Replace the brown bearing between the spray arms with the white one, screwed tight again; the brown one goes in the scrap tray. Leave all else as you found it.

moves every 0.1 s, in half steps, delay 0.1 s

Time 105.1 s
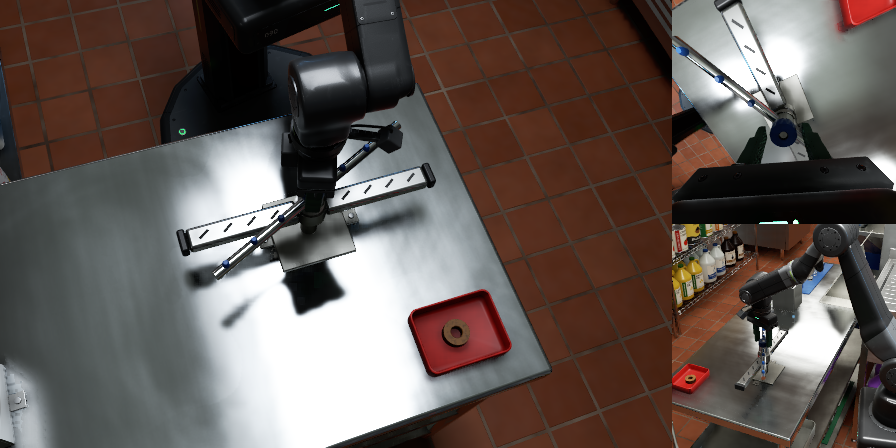C564 R506713363500600500520500402050e503595434

R499498504500396500500
R502498502500396500500
R502498502500396500500
R500498502500396500500
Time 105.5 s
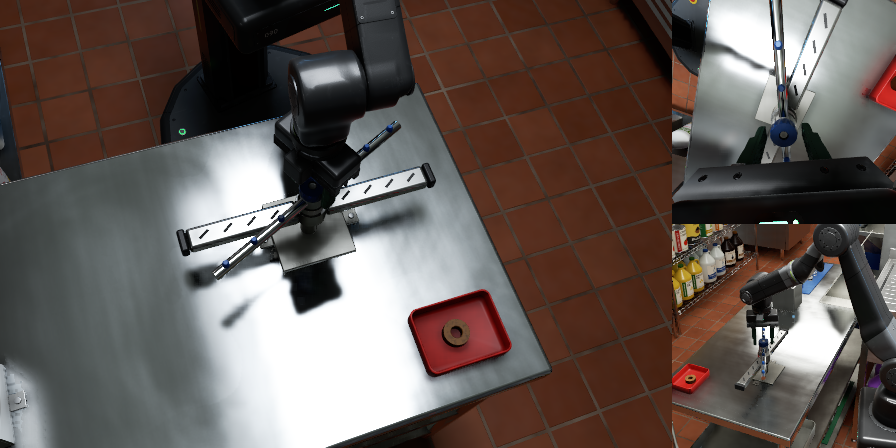C564 R506713363500600500578500438050e503595435

R500498502500396500500
R500498502500396500500
R500498502500396500500
R500500502500396500500
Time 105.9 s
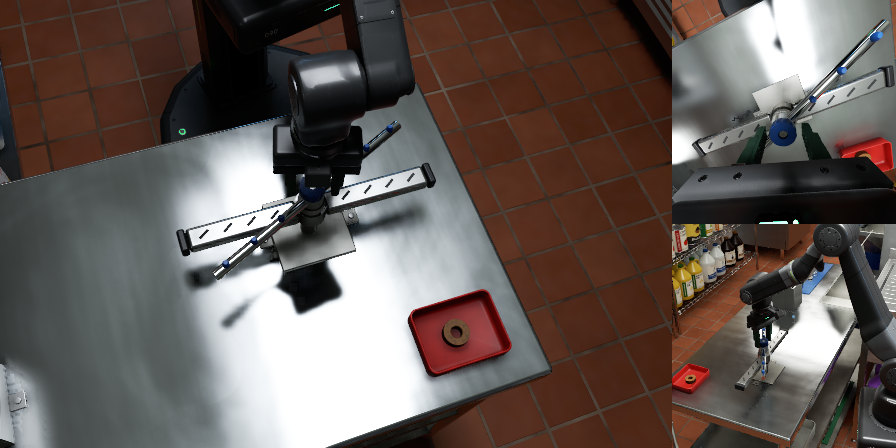C564 R506713363500600500597500523050e503595435

R499500504500396500500
R499498504500396500500
R500498502500396500500
R500498502500396500500
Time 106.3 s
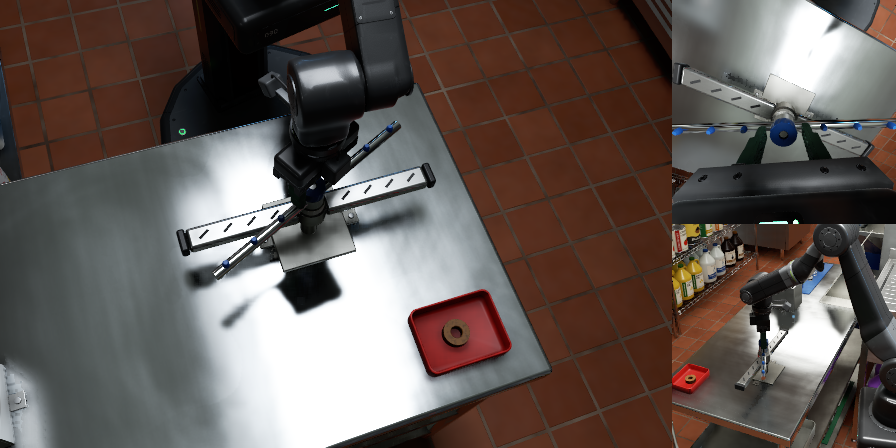C564 R506713363500600500559500581050e503595435

R500498502500396500500
R500498502500396500500
R500498502500396500500
R502498502500396500500
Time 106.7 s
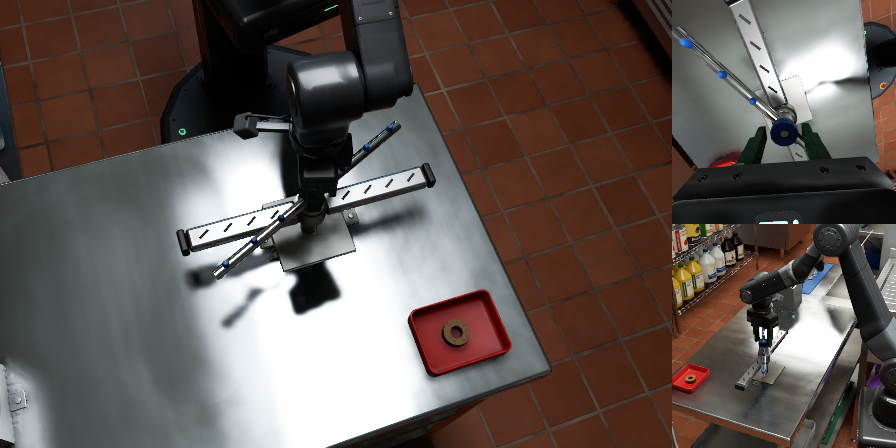C564 R506713363500600501473500596050e503595434

R502498502498396500500
R500498502498404500500
R500498502500440500500
hold
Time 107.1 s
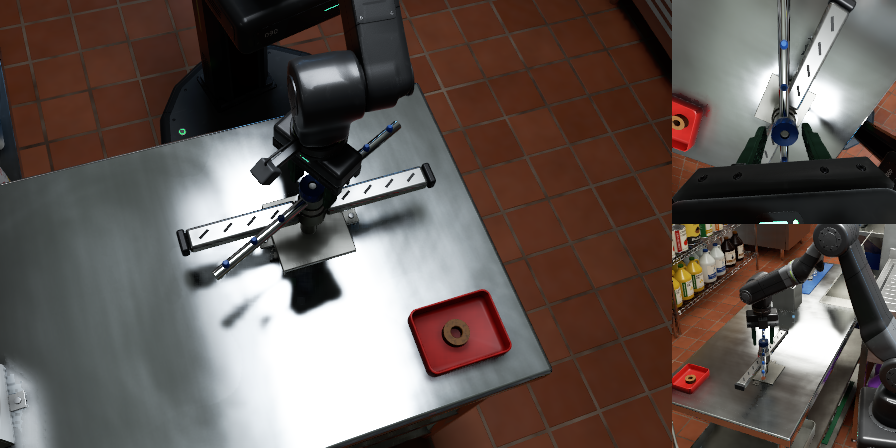C564 R506713363500600500416500554050e503595435

hold
R499498504498500500460
R499498504500500500460
R500500502500500500460
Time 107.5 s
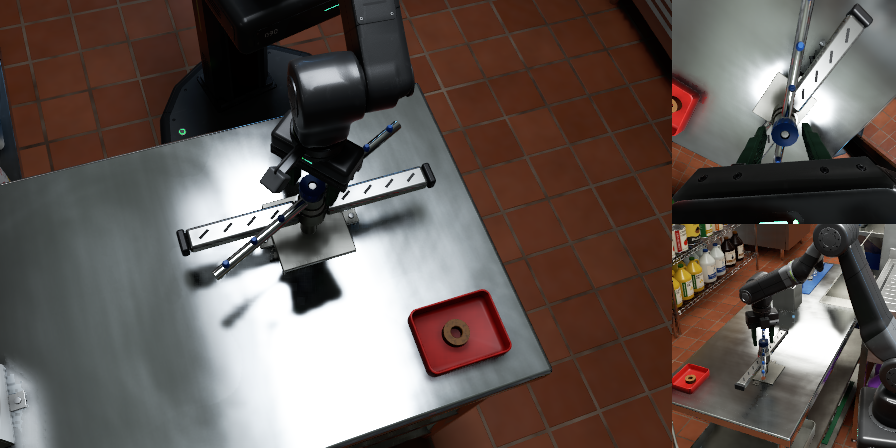C564 R506713363500600500414500551050e503595435

hold
R500498502500500500460
R502498502500500500490
R502498502500500500490
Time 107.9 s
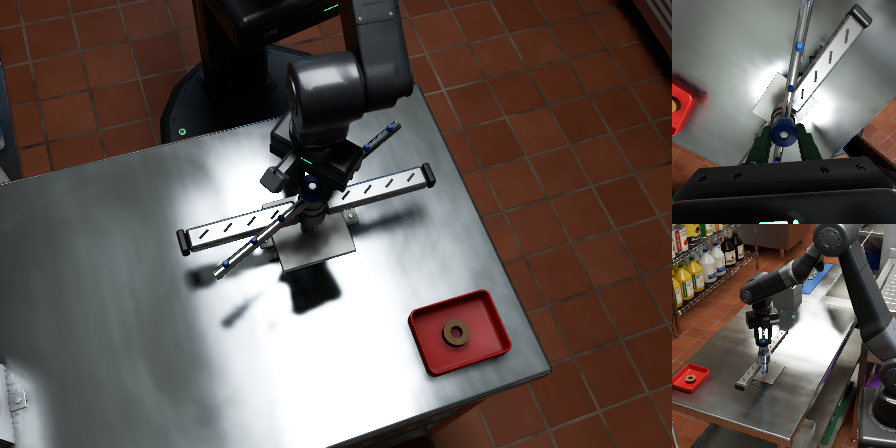C564 R506713363500600500414500550034e503595434

R502498502500500500490
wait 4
R502498502500546500500
R502498502500592500500
R502498502500606500500
